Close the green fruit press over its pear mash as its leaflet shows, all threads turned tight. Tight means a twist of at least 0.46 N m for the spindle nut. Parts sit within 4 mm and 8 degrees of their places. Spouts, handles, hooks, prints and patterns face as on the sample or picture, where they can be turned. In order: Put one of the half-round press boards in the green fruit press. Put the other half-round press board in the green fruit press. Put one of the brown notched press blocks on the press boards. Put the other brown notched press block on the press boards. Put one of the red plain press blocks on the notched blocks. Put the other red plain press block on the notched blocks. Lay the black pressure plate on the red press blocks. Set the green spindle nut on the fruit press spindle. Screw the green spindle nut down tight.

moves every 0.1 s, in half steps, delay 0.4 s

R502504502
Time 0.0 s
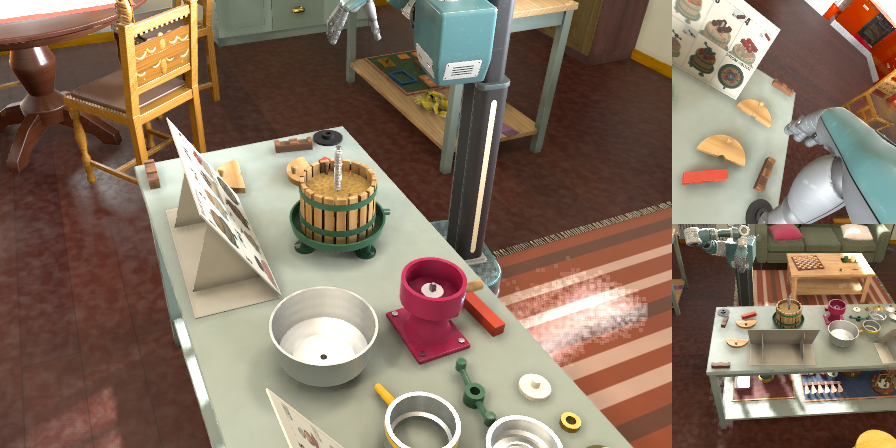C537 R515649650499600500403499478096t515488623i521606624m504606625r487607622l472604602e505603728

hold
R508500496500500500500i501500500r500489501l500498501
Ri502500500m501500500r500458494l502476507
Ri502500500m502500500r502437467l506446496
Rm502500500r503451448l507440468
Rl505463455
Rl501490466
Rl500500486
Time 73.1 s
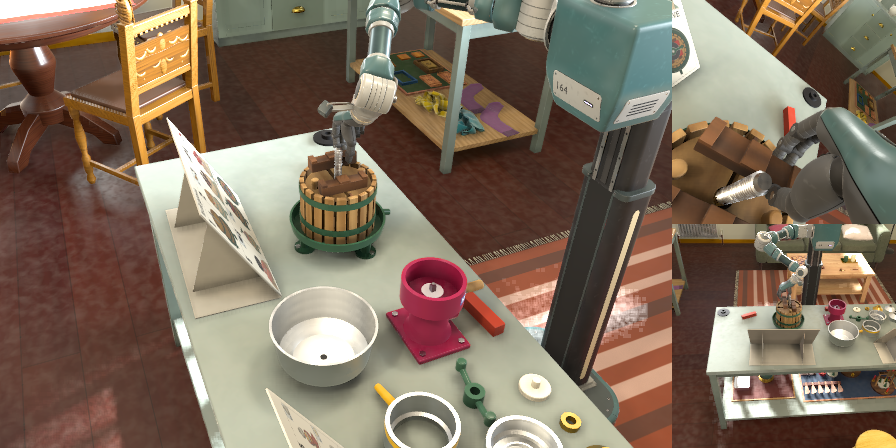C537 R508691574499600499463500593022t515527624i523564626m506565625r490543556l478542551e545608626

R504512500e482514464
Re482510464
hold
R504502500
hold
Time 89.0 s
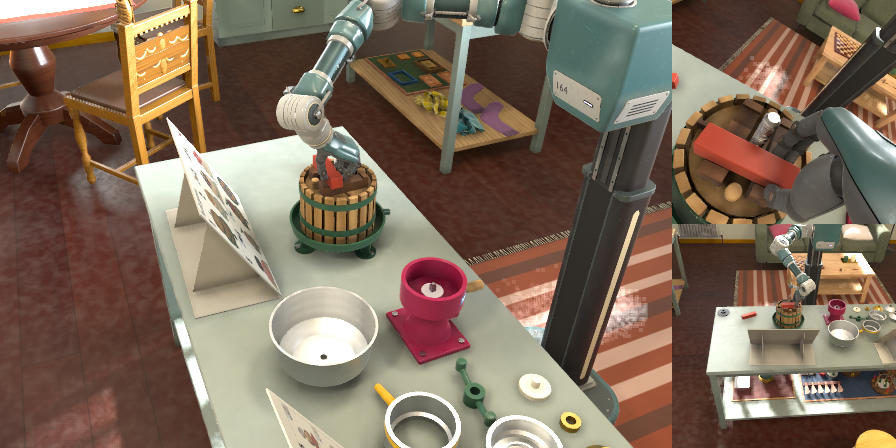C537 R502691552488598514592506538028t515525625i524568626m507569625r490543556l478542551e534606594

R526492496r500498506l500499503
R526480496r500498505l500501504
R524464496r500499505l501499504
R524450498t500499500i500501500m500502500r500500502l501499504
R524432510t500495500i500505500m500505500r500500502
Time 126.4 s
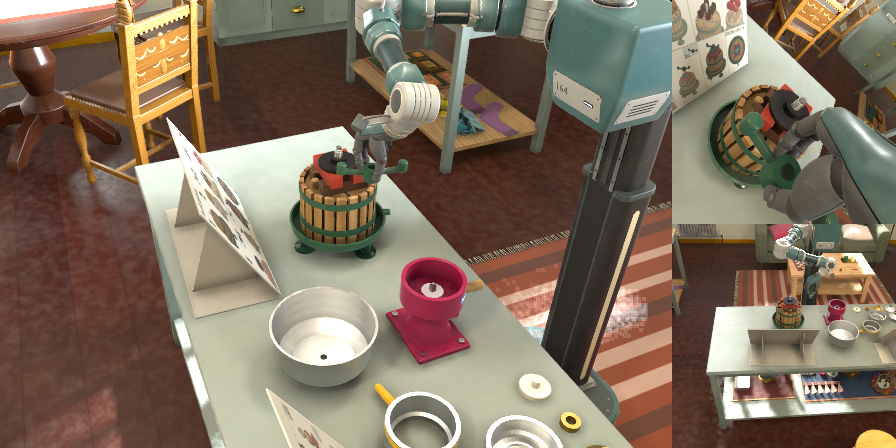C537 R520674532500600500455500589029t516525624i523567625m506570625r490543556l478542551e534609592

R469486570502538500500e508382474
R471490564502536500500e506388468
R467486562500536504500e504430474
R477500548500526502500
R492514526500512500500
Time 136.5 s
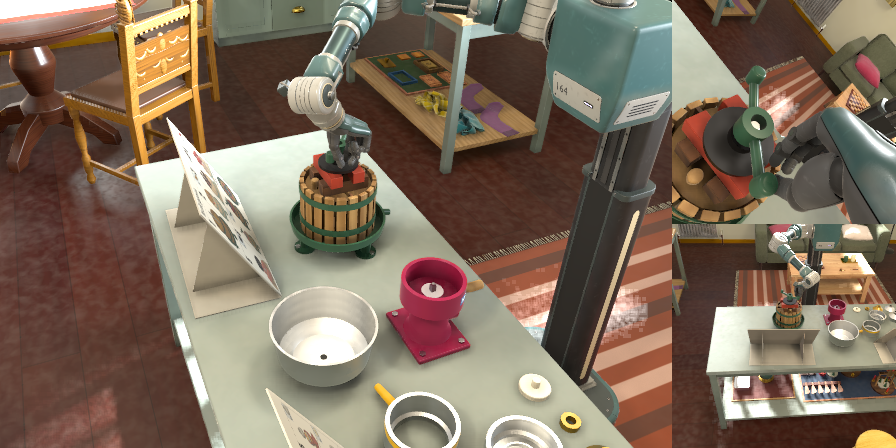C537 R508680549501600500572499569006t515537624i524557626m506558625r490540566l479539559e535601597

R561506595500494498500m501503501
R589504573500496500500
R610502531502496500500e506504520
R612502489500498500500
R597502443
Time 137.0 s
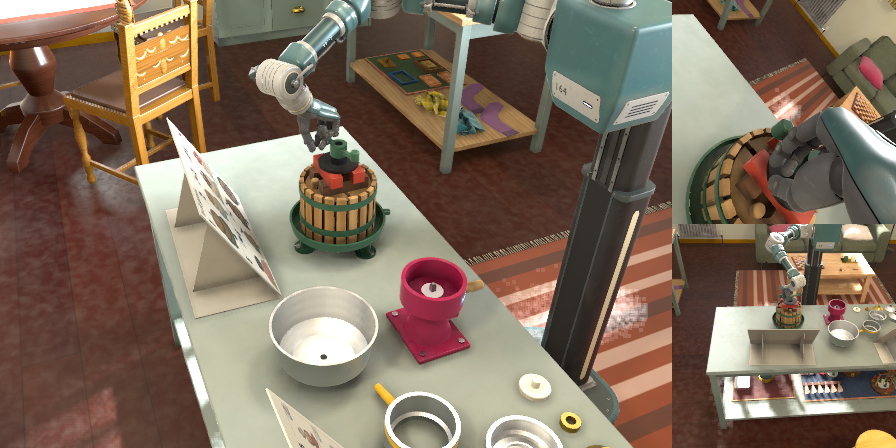C537 R493680569500600499573500568006t515536624i524557626m506556625r490540566l479539559e536602603

R571502413
R531502396502498498500
R491502396
R453504415500496498500m500499500
R431504441498494496500
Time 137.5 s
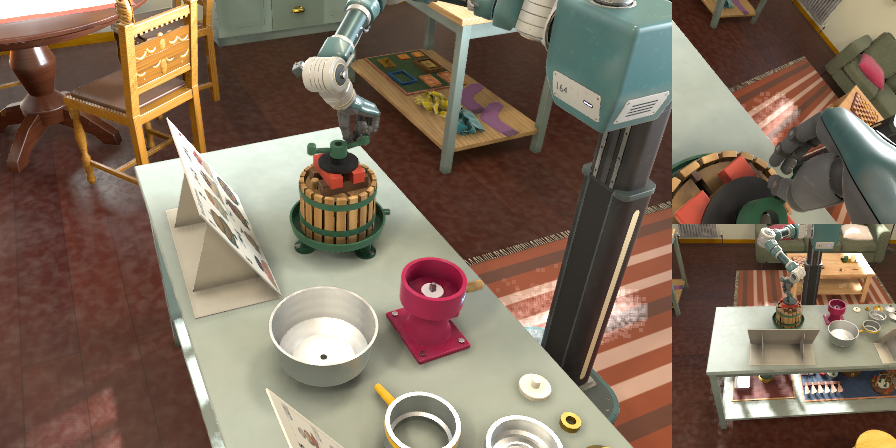C537 R515680569499600499573501568006t517537624i524557626m507558625r490540566l479539559e541600619

R420504487500494496500
R426506523500492498500
R451506551
R479506560500490496500e495526454
R505506550e496522462
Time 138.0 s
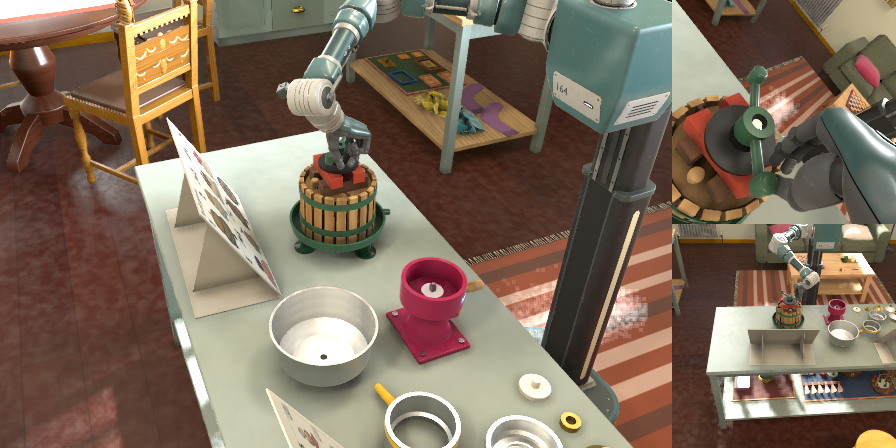C537 R508681549501600500572499570005t515537624i524557626m507557625r490540566l479539559e535603597

R522506532e495526460
R532506510502488496500m500501500
R534508496
hold
hold
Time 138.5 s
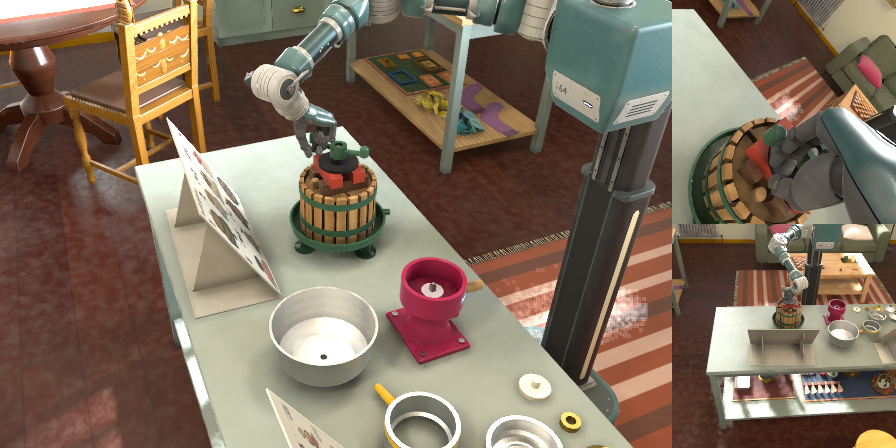C537 R490681561501600499573500568005t515536624i523557626m507556625r490540566l479539559e535603597

Ri501502500
R536508492
R538508494m499501501
R540508499
R540508499500490496500i501504501
R540508501
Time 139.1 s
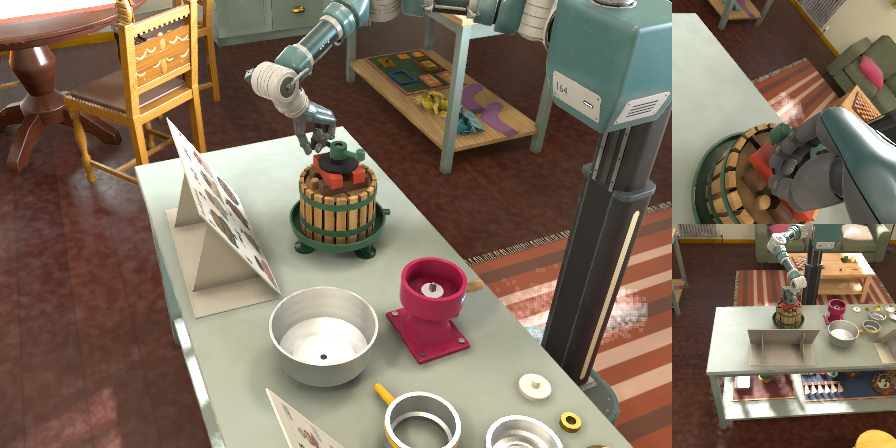C537 R490680564501600500573500568005t515536624i523556625m507557625r490540566l479539559e535603600

R542508501i501505501m500503501
R542506501m501505501
R542506501i501506502m501506502
R540508503m501508503
R540508505m501509504
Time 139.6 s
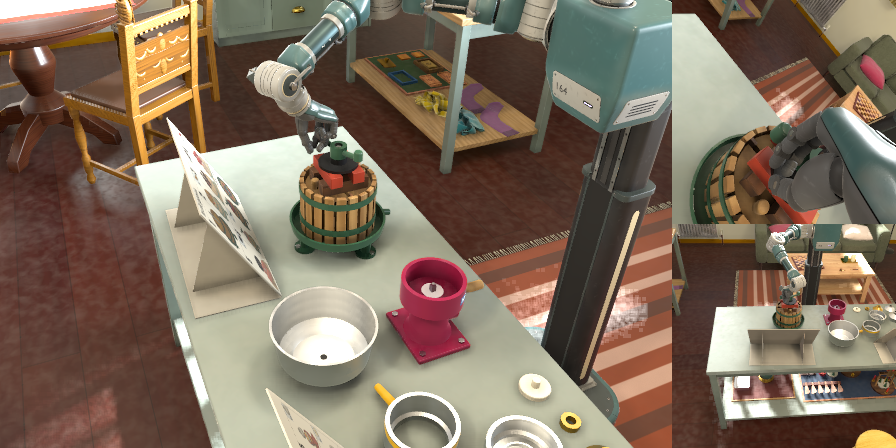C537 R491680565500600499573500568003t515536624i523555625m506555625r490540566l479539559e536602602

R540508505502494496500m501511504
R542508507m501513505
R542508507i501506501m501515505
R542510507500494496500m501517506
R542510507m501519507
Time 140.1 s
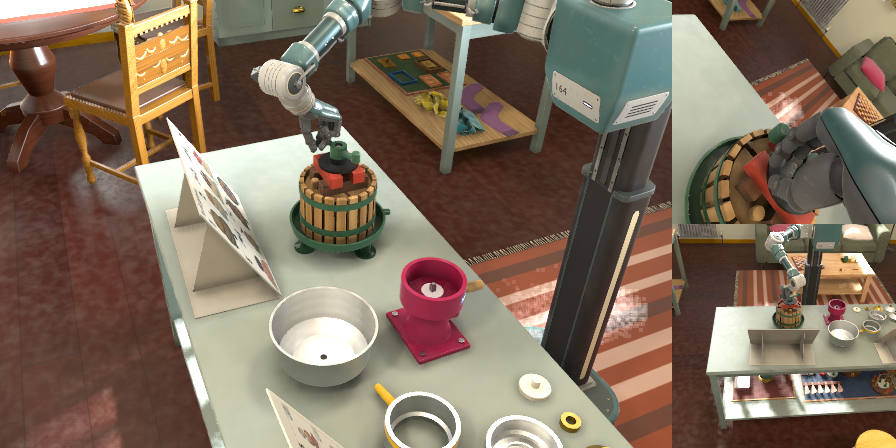C537 R492680566500600499572500569003t515536624i524557625m506551623r490540566l479539559e536602604

R540514509i502507502m501521507
R536516508m500523507
Rm501524508
Ri502511503m501526509
Rm501527510
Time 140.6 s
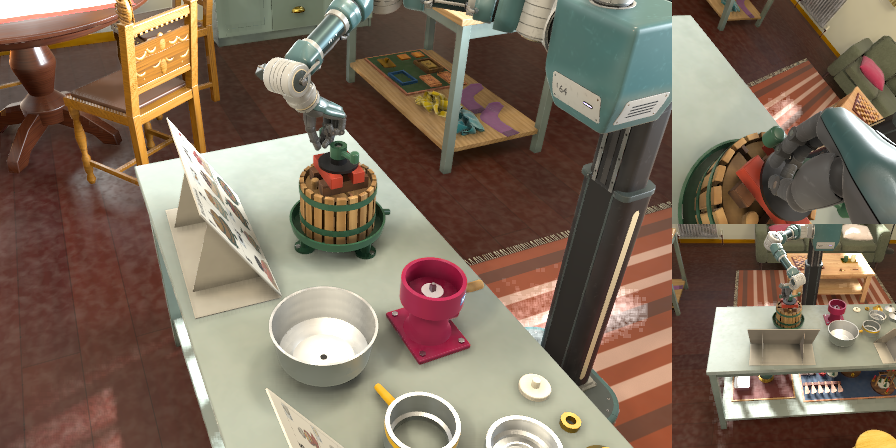C537 R495679567500600500573500569001t515536624i523556625m506549622r490540566l479539559e537601607

Ri502512504m501529510
Ri502513504m501531510
R534518506i502513504m501532510
R536518508i502513503m501533510
R540520509i502513502m502534509
R540520509i502514502m502535509
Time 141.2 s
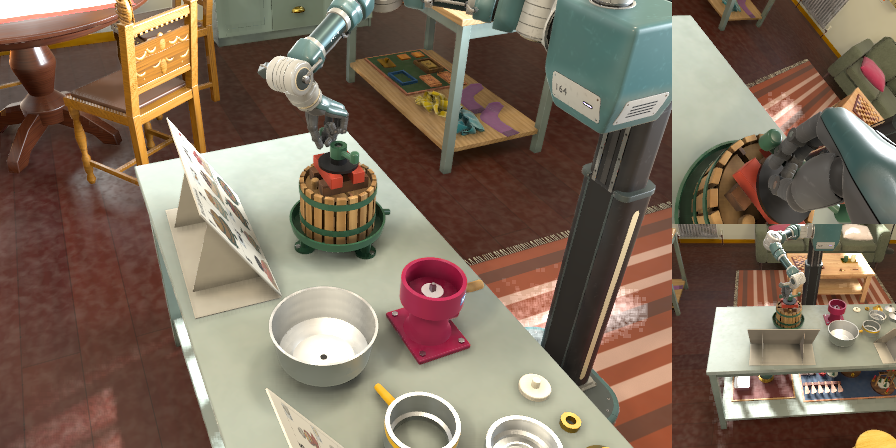C537 R496679568500600499572501569001t515536624i523554625m506551622r490540566l479539559e537601608

R540520509m502537509
Ri502514503m502538509
Ri502515503m502540509
hold
hold
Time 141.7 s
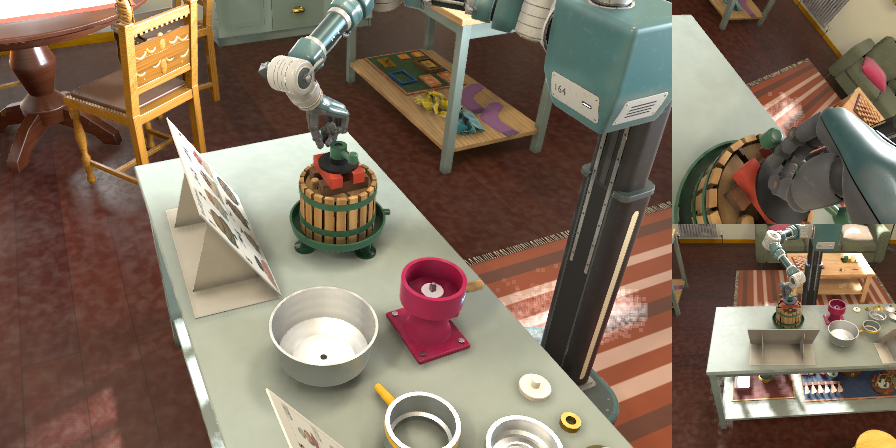C537 R496679568500600499572501569002t515536624i524555625m506551622r490540566l479539559e538600609

R530516504
R520510500i502515504
R516484500504494494500i502515504
R522456500i502511502
R550440497502494498500i501506501m501527505
R582440489502494500500t500497500i501507500m500495499
R606450479502494500500t500491500i499503498m499482495
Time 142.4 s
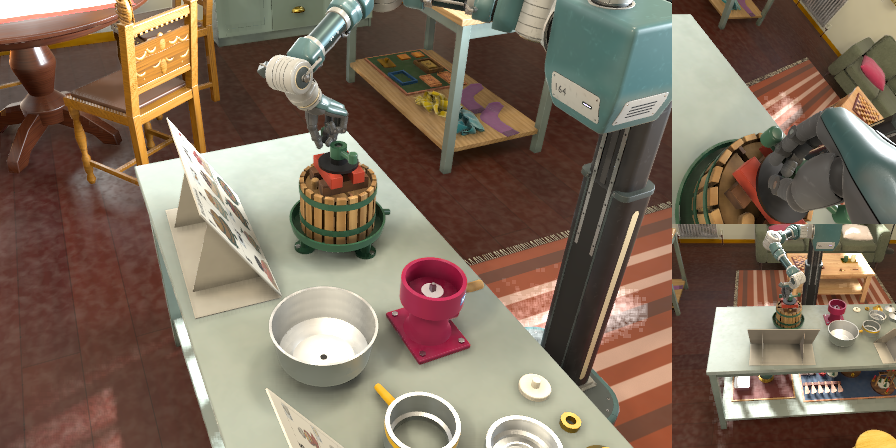C537 R495678567500600499573501569007t515536624i524560626m506557625r490540566l479539559e537600608

R614458475502496498500t500486500i499503497m499487494
R608466477500500498500t500483500i499507498m499500496e496488482
R596470483t500482500i499512499m500510498
R574478489t500486500i500511500m500511499
R550486493t500492500
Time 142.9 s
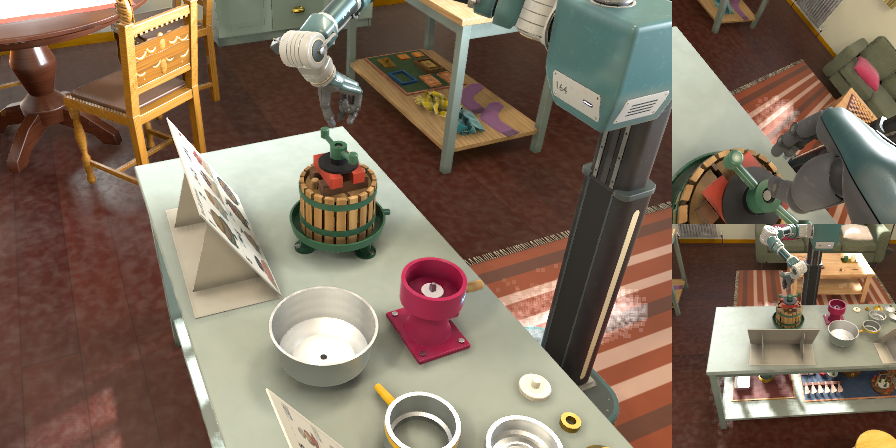C537 R503666569500600499573501568026t515535624i525571628m507582631r490540566l479539559e541594615

R524494496i500502500
R510498496500500500500
hold
hold
R506500500
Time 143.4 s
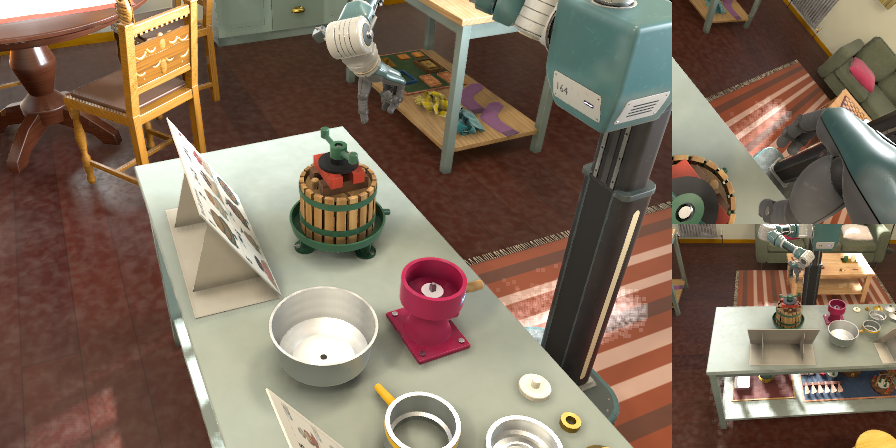C537 R526658563500600500573500569059t515510625i524584625m507584625r490540566l479539559e544590619

hold
hold
hold
hold
hold
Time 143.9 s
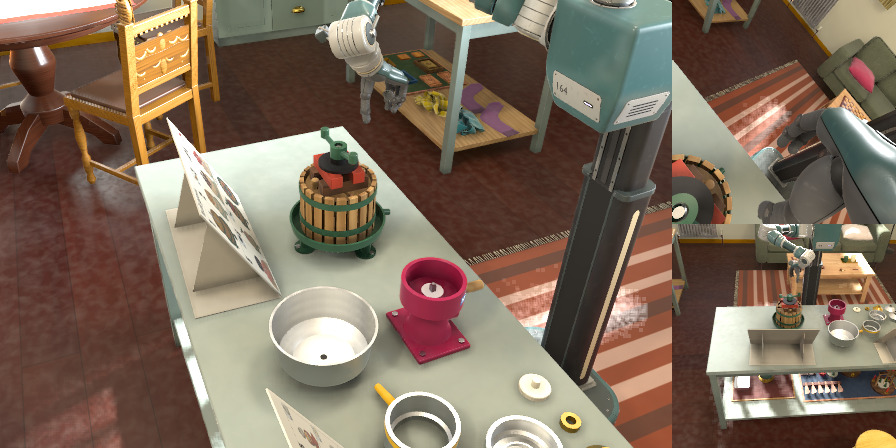C537 R526657563500600500573500569060t515509625i524584625m506585625r490540566l479539559e544590619

hold
hold
hold
hold
hold
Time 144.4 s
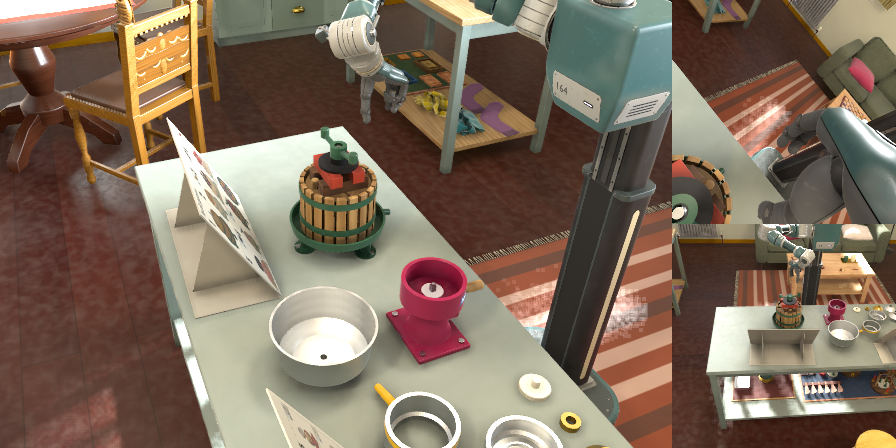C537 R526657563500600500573500569060t515509625i524584625m506585625r490540566l479539559e544590619

done
